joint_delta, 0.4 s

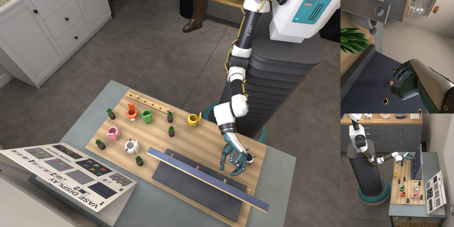R joints 12 2 95 36 -36 -104, 623 -202 152, 88 -29 -37, 35 93 11, 26, tips 15 26 125, 23 67 125, 6 67 126, -10 40 66, -22 39 59. Torso joints 443. Base. Camera 856 -375 914, -49 -10 -86, -19 98 -1

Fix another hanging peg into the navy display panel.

R452509562323514798499t500500500i500500500m500500500r500500500l501500500 B500500500
